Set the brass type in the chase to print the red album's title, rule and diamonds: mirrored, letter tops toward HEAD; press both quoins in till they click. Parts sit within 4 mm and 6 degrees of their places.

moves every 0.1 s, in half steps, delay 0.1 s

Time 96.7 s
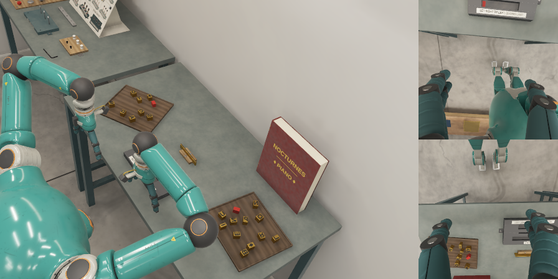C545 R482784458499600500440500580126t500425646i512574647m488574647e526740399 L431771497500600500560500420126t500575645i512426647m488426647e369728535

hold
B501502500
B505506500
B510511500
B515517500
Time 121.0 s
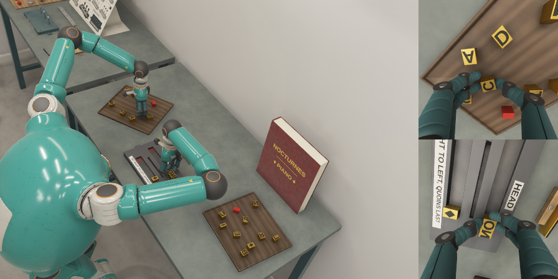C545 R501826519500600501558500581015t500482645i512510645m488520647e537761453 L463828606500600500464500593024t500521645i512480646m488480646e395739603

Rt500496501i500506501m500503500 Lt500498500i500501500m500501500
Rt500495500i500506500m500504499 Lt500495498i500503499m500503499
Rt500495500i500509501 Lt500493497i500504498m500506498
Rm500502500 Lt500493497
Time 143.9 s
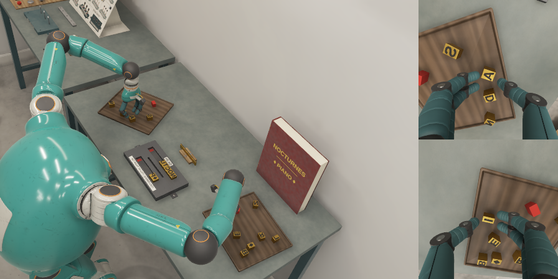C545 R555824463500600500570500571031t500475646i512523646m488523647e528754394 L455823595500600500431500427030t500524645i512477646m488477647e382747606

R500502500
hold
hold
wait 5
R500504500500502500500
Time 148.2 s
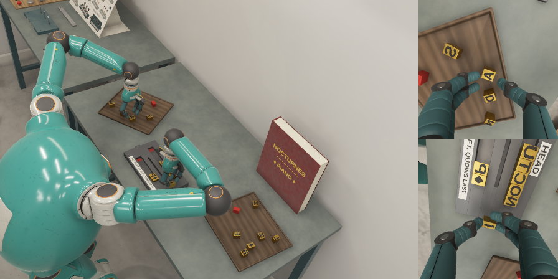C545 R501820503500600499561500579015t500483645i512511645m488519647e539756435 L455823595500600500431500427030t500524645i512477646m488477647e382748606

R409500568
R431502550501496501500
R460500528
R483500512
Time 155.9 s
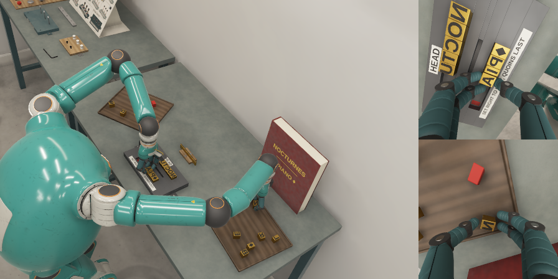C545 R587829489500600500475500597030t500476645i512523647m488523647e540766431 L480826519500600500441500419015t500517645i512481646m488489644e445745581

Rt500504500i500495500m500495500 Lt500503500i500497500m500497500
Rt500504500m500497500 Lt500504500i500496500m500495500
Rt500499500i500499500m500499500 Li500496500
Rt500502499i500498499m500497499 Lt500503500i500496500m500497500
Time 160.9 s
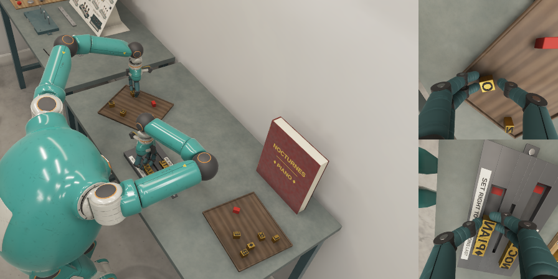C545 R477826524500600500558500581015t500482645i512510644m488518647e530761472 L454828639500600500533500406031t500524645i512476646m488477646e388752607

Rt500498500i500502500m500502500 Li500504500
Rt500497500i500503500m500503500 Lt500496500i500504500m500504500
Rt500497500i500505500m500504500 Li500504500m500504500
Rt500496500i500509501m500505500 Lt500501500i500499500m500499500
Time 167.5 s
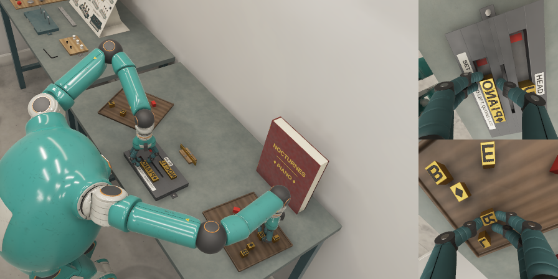C545 R593828454500600500492500600016t500483645i512519647m488513645e535763407 L476825528500600500596500526026t500523645i512483645m488475646e437737585

R492458506500496500500 L497474506i500495501
R476464519500488500500 L489478520t500502500i500494501
R449482542500474500500 L477488544500502500500i500496501
R422496562500462500500 L465498566500504500500
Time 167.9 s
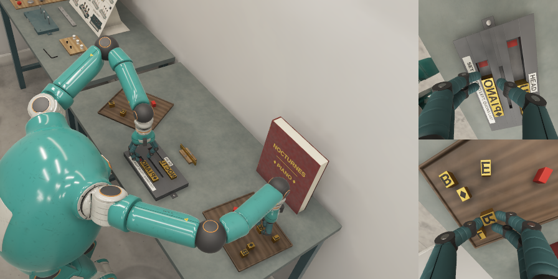C545 R589820457500600500485500599016t500483645i512519647m488513645e535760406 L474820532500600500597500526029t500524645i512479646m488476646e433735587

R405498578500454500500 L456502582500504500500
R396498584499448501500e503492514 L452500589501504501500e408504545
R393500586500446503500 L450500591501506501500e402506540
R395500585501448501500 L452502589500506500500e400512532
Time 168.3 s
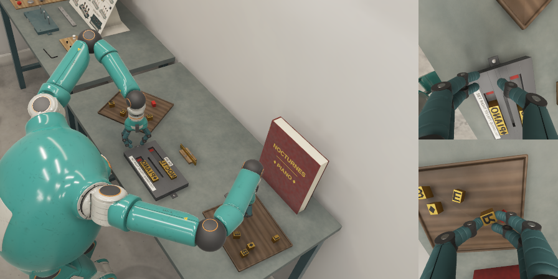C545 R568820474500600499451501587016t500483645i512519647m488513645e535758407 L465820550500600500597500523030t500524645i512477646m488477646e415736597

R395500585500448500500 L452504589499504501500e397514527
R395498585500448500500 L452502592501504501500e400514518
R395498585500448503500 L453502590501506501500e407516511
R395500585500448503500 L453504590e410518505
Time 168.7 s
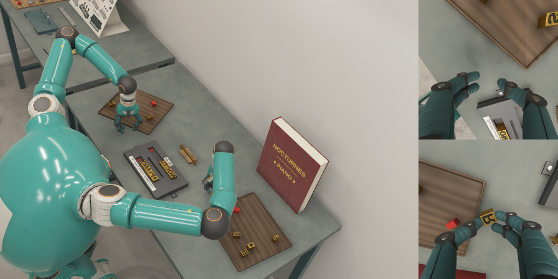C545 R544820493501600500421501561016t500483645i512519647m488513645e538759417 L454821570500600500598500519030t500524645i512477646m488477646e393739603

R398500585500448500500 L453504590500504500500e416516498
R395500585500448500500 L452504589500506500500
R395500585501448501500 L453502590500506500500
R395502585500448503500 L453504590501504501500
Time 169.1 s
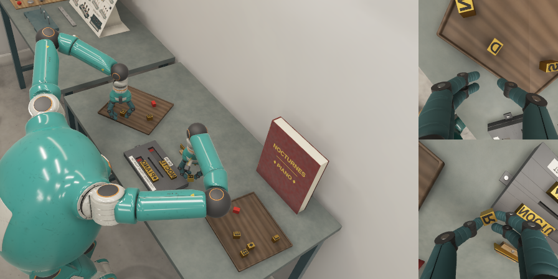C545 R521820512501600500403501524016t500483645i512519647m488513645e540761437 L443821590500600499599500515030t500524645i512477646m488477646e373743603

R395500585500448500500e476502615 L453504590503504500500
R400500579500452500500e469498608 L456504585501506499500
R414498570500458500500e466502594 L461504573
R432500554500466500500e468504574 L468504557501504501500
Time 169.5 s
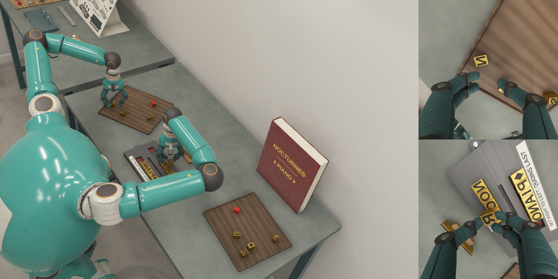C545 R498820530500600500401500486016t500483645i512519647m488513645e535762462 L433822610501600499599500512030t500524645i512477646m488477646e361746600

R460498534501480501500e479502543 L481502534
R481502515501490501500e489504520 L492502517
R493502504e496502507 L497502506
R499504501 L500504500
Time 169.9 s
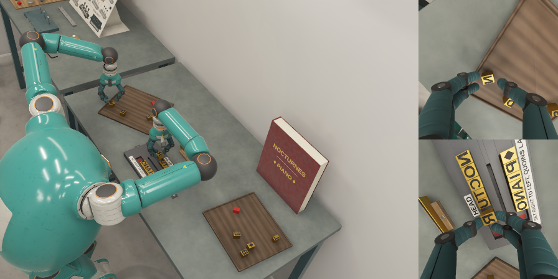C545 R490820537500600500404500472016t500483645i512519647m488513645e530763473 L429823617500600500599500510030t500524645i512477646m488477646e358747600

hold
hold
hold
R501508499 L501504501
R503516500 L501510501
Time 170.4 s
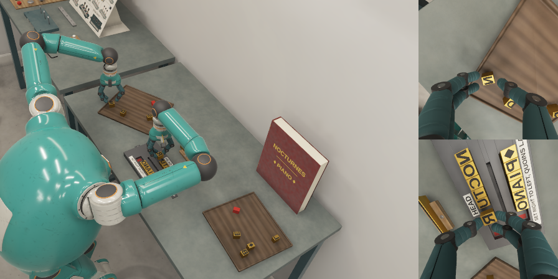C545 R490820537500600500404500473016t500483645i512519647m488513645e530763473 L429823617500600500599500510030t500524645i512477646m488477646e359747600

R503520500 L501514501
R501518501 L500514500
R501514499 L500514500
R504508496i500489496 L500512500
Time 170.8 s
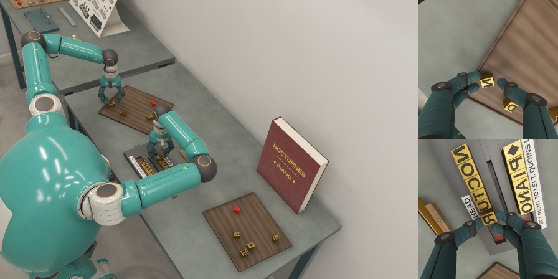C545 R491824537500600500404500473016t500483645i512519647m488513645e530766473 L430826617500600500599500510030t500524645i512477646m488477646e359748600

R504506496 L500508500
R500506497 L500504500
R501504499 L500502500
R501502499
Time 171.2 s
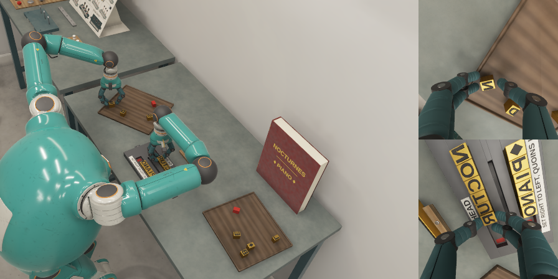C545 R491826536500600500404500473015t500483645i512519647m488513645e530767472 L430828617500600500599500510030t500524645i512477646m488477646e360748600

L500500500
hold
Rt500504499i500492497 Lt500497500i500503500m500504500
Rt500501500i500497499 Lt500496500i500504500
Rt500499500i500501500m500501500 Lm500504500
Rt500498500i500502500m500502500 Lt500496500i500504500m500504500
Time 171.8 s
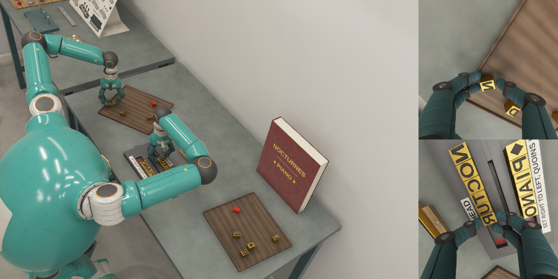C545 R491826536500600500404500473016t500482645i512519647m488513645e530767472 L430828617500600500599500510025t500522645i512480646m488480646e360748600

R500500500t500497500i500503500m500504500 Lt500496500i500504500m500504500
Rt500496500i500504500m500505500 Lt500499500i500500501m500501500
Ri500503500m500505501 Lt500497499i500501500m500503499
Rt500497500i500501500m500505501 Lt500494498i500503499m500505498
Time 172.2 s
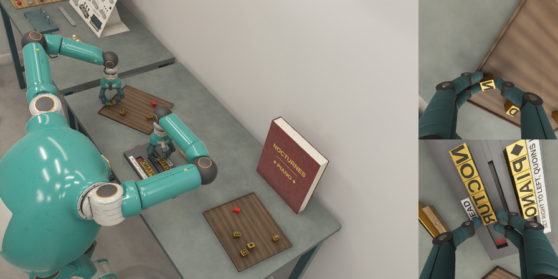C545 R491826536500600500404500473024t500479645i512523647m488517645e530767472 L430828617500600500599500510021t500520645i512482647m488481647e360748600

Rt500498500m500505501 Lt500493497i500505498m500506498
Rt500498500m500504501 Lt500492497i500505498m500507498
R500498500m500503501 L500498500t500493498m500508498
R500488500m500502501 L500484500
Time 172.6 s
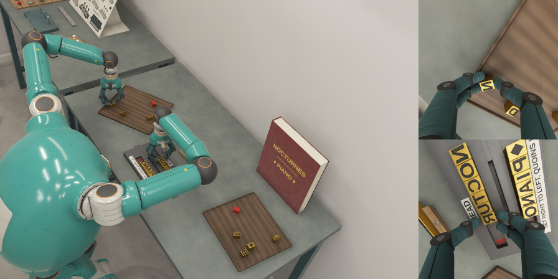C545 R491826536500600500404500473029t500476645i512523647m488522646e530767472 L430828617500600500599500510016t500517644i512487645m488481647e360748600

R501478499 L500468500
R505474494 L504460496i500501500m500510497
R514476485500502500500 L511462486
R536484462500508500500 L529476464500498500500
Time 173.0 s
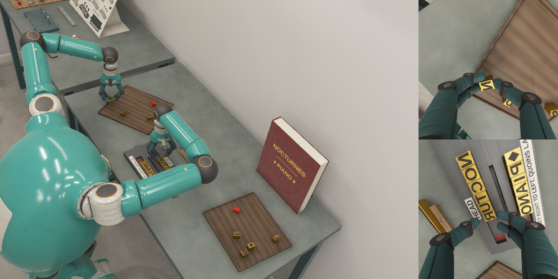C545 R492822535500600500404500473030t500476645i512523647m488523647e531765472 L430821616500600500599500510015t500517645i512488644m488481647e359747600

R560494436500512500500e532488423 L546492439500496500500
R578500417500514500500 L560498422499496501500e553484514
R588502407499514501500 L567498415500496500500e567480514
R589502406499514501500 L570500412500494500500e575482513
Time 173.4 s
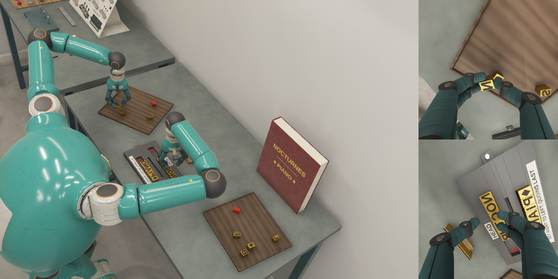C545 R506820520500600500402500482030t500476645i512523647m488523647e537763456 L441819602500600500599500513015t500517645i512488644m488481647e366745602

R589502406500516500500 L568500410500494500500e584484510
R591502407500516500500 L568498410499494499500e589484505
R589504406499516499500 L568500410499494499500e595484499
R589504406499516499500 L568500410500494500500e602484492
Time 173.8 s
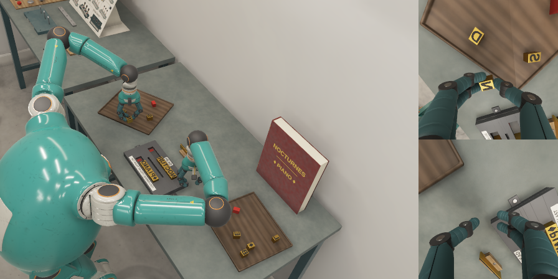C545 R526821499500600500400500493030t500476645i512523647m488523647e540761429 L456819582500600500598500517015t500517645i512488644m488481647e384741604

R591504407500516500500 L568498413500494500500e603486484
R591504407500516500500 L568500413499494499500e601490477
R588504407500516500500 L570500412499494499500e601488469
R588506404497516500500 L568500413499494499500
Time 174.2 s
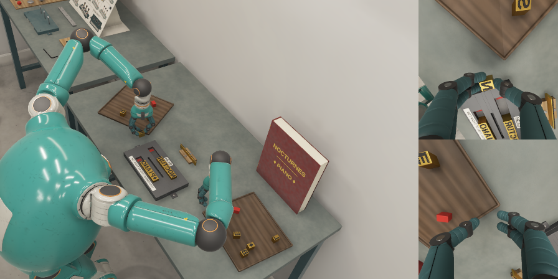C545 R546822479500600501400500506030t500476645i512523647m488523647e535758407 L471819563500600500598500522015t500517645i512488644m488481647e407738600

R589504408499514499500 L567498415500494500500
R578506420500512500500 L559500423500496500500
R563506433500512500500 L549500436499496499500
R540504458 L531500461
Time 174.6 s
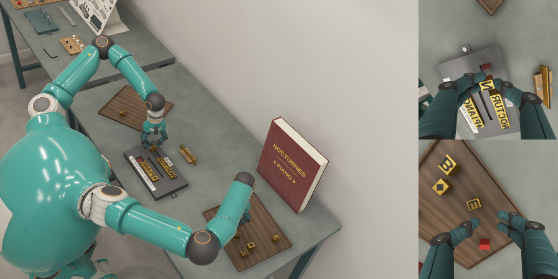C545 R566823458499600500402499518030t500476645i512523647m488523647e528757394 L486819543500600500597500526015t500517645i512488644m488481647e432738589

R521500478499504499500 L516500480
R508502491
L501502499
R500502500
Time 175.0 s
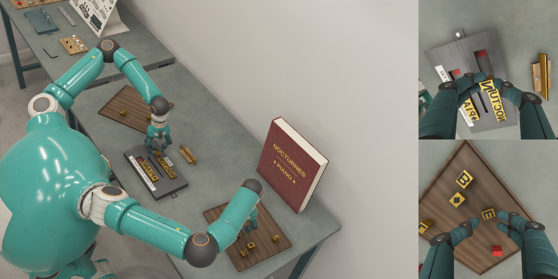C545 R569824455499600500402500519030t500476645i512523647m488523647e528756393 L488820540500600500596500526015t500517645i512488644m488481647e434738587

hold
hold
R499506501 L500508500
R499510501 L503518500500498500500
R499514501 L503520500e507502496
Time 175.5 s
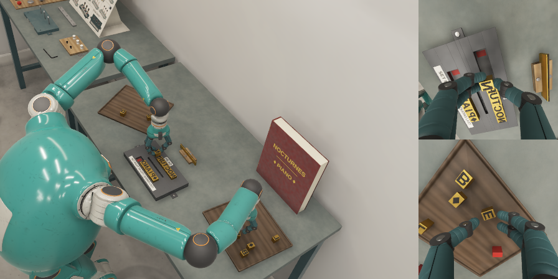C545 R569825455500600500402500519030t500476645i512523647m488523647e528757393 L488821540500600500596500526015t500517645i512488644m488481647e435738587

R497516500 L500518500i500501500m500511496
R499514499 L500514497
R500512500 L501512496
R500510500 L504510496
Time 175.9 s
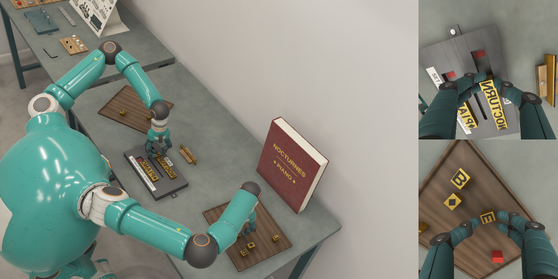C545 R569828455500600500402500519030t500476645i512523647m488523647e528758393 L489825540500600500596500527015t500517645i512489644m488481647e436739587

R500506500 L503508497
hold
hold
L500500500
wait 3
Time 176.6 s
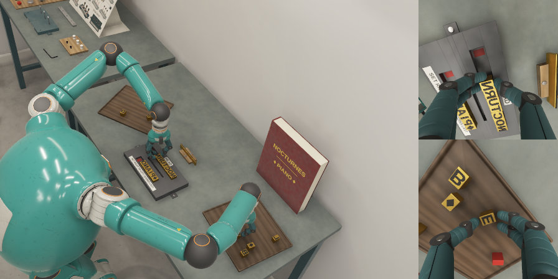C545 R568829455500600500402500519030t500476645i512523647m488523647e528758393 L489826539500600500596500527015t500517645i512489644m488482646e437740586

Rt500504500i500495500m500495500 Lt500496499m500506498
Lt500499500m500501500
Rt500504500i500495500m500495500 Lt500501500i500499500m500499500
Rt500504500i500495500m500496500 Lt500503500i500497500m500498500
Rt500501500i500498500m500499500 Lt500504500i500495500m500496500
Rt500504499i500496499m500497499 Lt500505500i500492501m500495500
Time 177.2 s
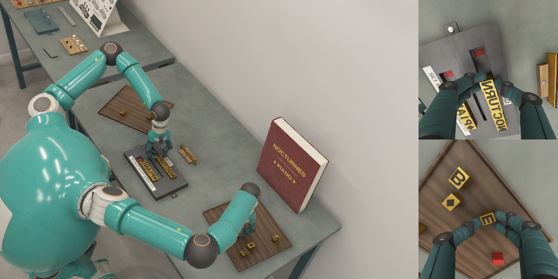C545 R568829455500600500402500519021t500480645i512519647m488518647e528758393 L489826539500600500596500527017t500519645i512489644m488480647e437740586

Rt500507497i500494497m500495498 Lt500505500i500492501m500495500
Rt500508497i500493497m500495498 Lt500505500i500493502m500496500
Rt500508498i500492498m500495499 Li500495501m500496500
Lt500503500i500496501
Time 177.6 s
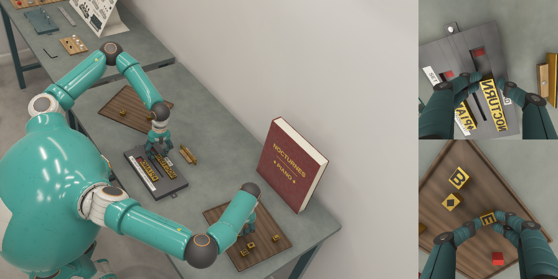C545 R569829455500600500402500519017t500482644i512518647m488514645e528758393 L489826539500600500596500527029t500524645i512480645m488476646e437740586

R500494500t500506498i500491497 L500496500t500500501
R500478500t500507498i500490497m500498500 L500488500i500499500
R497462503501500499500i500489497 L499480501t500496499i500503499m500503499
R492458509501498499500 L499474504t500499499i500499500m500501500
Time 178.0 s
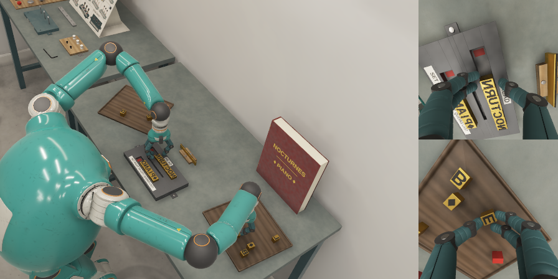C545 R569827455500600500402500519015t500483645i512519647m488511645e528757393 L489825539500600500596500527034t500526646i512477646m488473646e437740586

R477466522500496500500 L496476516500502500500t500497499i500501500
R455480551500492500500 L491488536t500495499i500502500m500502500
R430494577499488501500t500506498i500491497m500501500 L487498551500504500500t500492498i500505499m500505499
R413500594499486501500t500505498 L485502566500506500500t500502501i500498501m500502501
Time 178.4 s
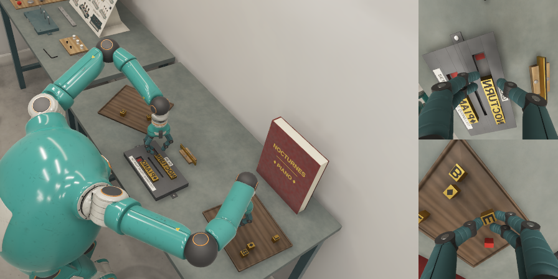C545 R563820461500600500401500516014t500483645i512519647m488510645e529756394 L488820543500600500596500526029t500523645i512478646m488474646e433738588

R405500603500486500500i500492497e531514563 L484500570500506500500i500497501m500501501
R402500603500484500500t500504499i500491497m500501500e532510577 L482502571501506501500
R402500603500484500500t500506498i500490496e531512593 L482502571501506501500
R402500606500484500500t500507498m500499500 L482502571500506500500
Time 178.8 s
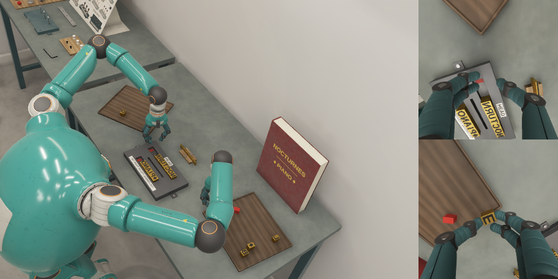C545 R543820483500600500400500505015t500483645i512518647m488510645e535759408 L485820558500600500598500522030t500524645i512477647m488476647e423740595

R404500605501484501500i500489496 L484504573500506500500
R404500605501484501500 L484504573500506500500
R404500605500486500500e499510629 L484502570500506500500e462504511
R402500603500486500500i500491497e487504633 L484504570500506500500
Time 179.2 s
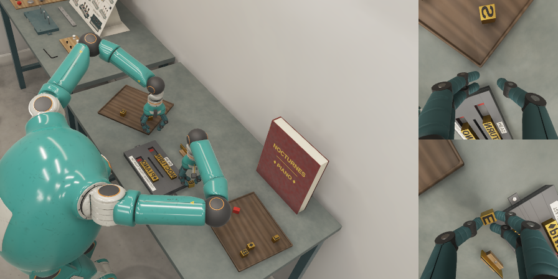C545 R521820506500600500400500492014t500483645i512518647m488510645e540763434 L481821574500600500599500517030t500524646i512477647m488477647e414742600

R402498603501484501500t500506498m500501500e474506632 L484504570501506499500
R405500603501484501500t500505498e462504627 L482506571500504500500
R409500599501484501500i500492497e452502620 L483504567500504500500
R419500586500486500500i500491497e450500602 L486504558501506501500
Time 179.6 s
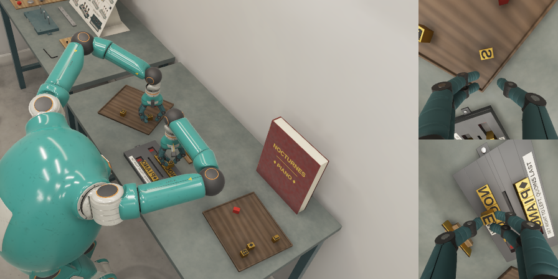C545 R499820529500600500402500481014t500483645i512518647m488510645e535764463 L477822590500600499599500513030t500524646i512477647m488477647e406743603

R435500565500490500500t500506498i500490497 L488504544
R460500539503494500500t500507498i500489497m500499500 L494502527
R484500517 L499500513501500499500
R495502506t500508497 L500502503
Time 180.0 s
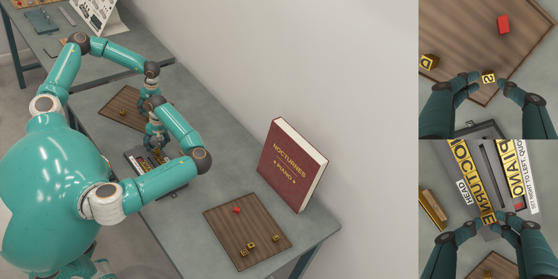C545 R485820544500600499404500473015t500482645i512518647m488510645e525764481 L475823600500600500599500510030t500524646i512477647m488477647e403745604

R499502501t500506498i500491497 L500504500
Rt500505498i500492497m500501500
Rt500503499m500502501
Ri500493498m500503501
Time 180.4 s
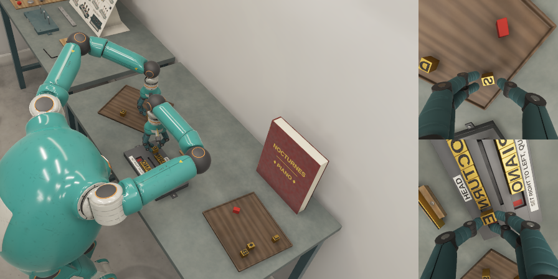C545 R485820544500600500404500473014t500483645i512518647m488510645e525765481 L475823601500600500599500510030t500524646i512477647m488477647e402745604

Ri500492498m500502501
R501502501t500505498i500491497m500500499 L501502499500502500500
R503510500m500499499 L501506499500506500500
R503516500 L500510500500506500500
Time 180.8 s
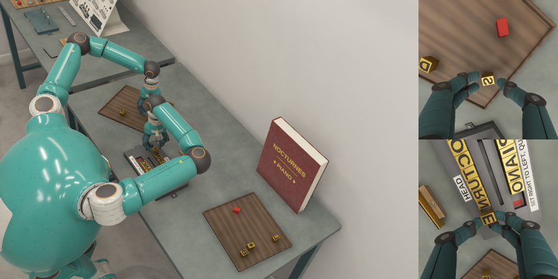C545 R485820545500600500404500473016t500482645i512518647m488512645e525765481 L475823601500600500600500510030t500524646i512477647m488477647e403745604

R501518501t500507498i500490497m500499500 L500512500
R500518500t500508498m500498500 L500514500500502500500
R501514496t500508497i500489496 L500514500
R503510494i500490497 L500510500
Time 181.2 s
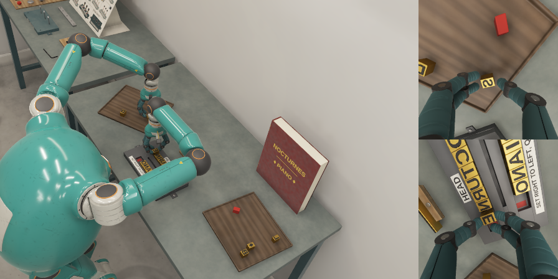C545 R485824545500600500404500473015t500482645i512518647m488510645e525767481 L475826601500600500600500507030t500524646i512477647m488477647e403747604

R504508496t500505498i500491497m500501500 L500506500
R503506497t500503499i500492497m500502500 L500504500
Rt500502500i500493498m500503501
R500500500t500503499i500492497m500502501
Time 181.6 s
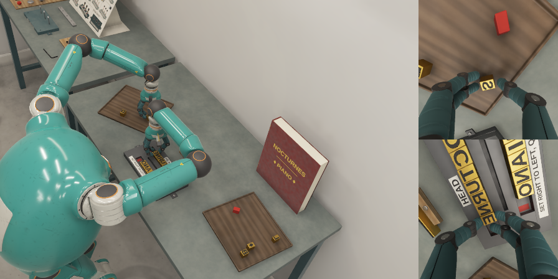C545 R486826544500600500404500473014t500483645i512518647m488510645e526768480 L475828601500600500600500506030t500524646i512477647m488477647e404747604

Rt500506498i500490497m500499500
Rt500506498i500491497m500499500
Rt500503499i500495499 Lt500495500i500505500m500506500
Rt500501500i500499500m500501500
